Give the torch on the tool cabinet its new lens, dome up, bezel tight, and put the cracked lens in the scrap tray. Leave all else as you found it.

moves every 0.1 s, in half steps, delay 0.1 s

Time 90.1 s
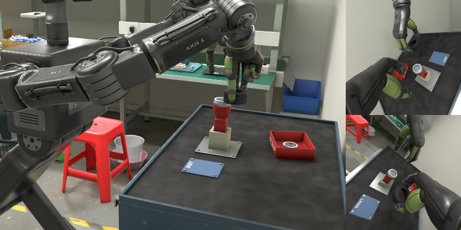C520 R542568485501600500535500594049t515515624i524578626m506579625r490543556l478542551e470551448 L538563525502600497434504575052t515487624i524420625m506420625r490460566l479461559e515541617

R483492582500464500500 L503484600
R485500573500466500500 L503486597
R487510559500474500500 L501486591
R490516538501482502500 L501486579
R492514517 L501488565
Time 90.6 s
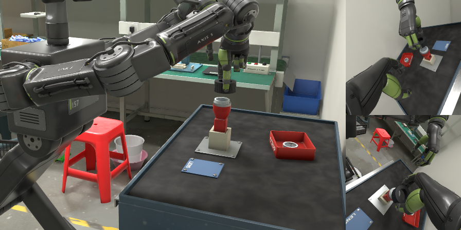C520 R538568506501600500505500600049t515515624i524578626m506579625r490543556l478542551e476550460 L540560552502600497434504575052t515487624i524420625m506420625r490460566l479461559e507547637

R495510503500496500500 L500490546
R496506498 L498492528
L497496514
hold
R497498499 L497498499
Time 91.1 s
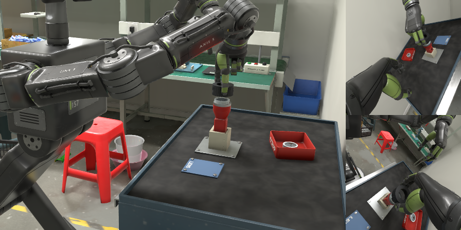C520 R538571508500600500500500600049t515515624i524578626m506579625r490543556l478542551e477552461 L540558563502600497435504576052t515487624i524420625m506420625r490460566l479461559e503551644

hold
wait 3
R496498498
R497498495 L495496496
hold
R495498496
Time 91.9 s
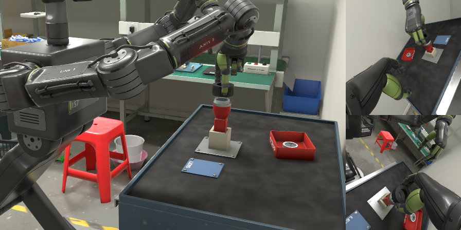C520 R538571508500600500500500600049t515515624i524578626m506579625r490543556l478542551e477552461 L540558563502600497435503575052t515487624i524420625m506420625r490460566l479461559e503551644

hold
hold
hold
R498502497
R498506497
R498508497
